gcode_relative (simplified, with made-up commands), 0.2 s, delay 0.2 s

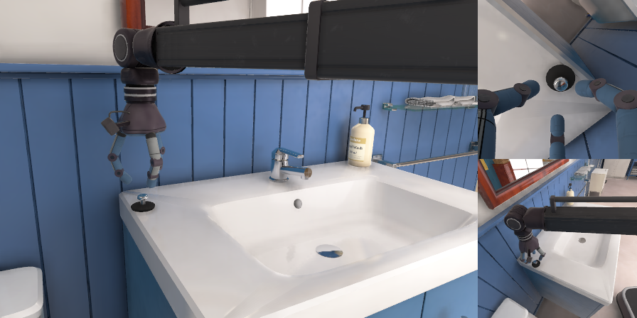R 252 953 985, 0 0 -100, 34 94 0, 47, tips 0 -31 146, 27 16 146, -27 16 146. Camera -244 432 1203, 83 50 -25, 52 -85 2

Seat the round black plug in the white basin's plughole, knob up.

G91 G1 X0.0 Y-0.2 Z-15.8 A0.0 B0.0 C0.0 S47.7
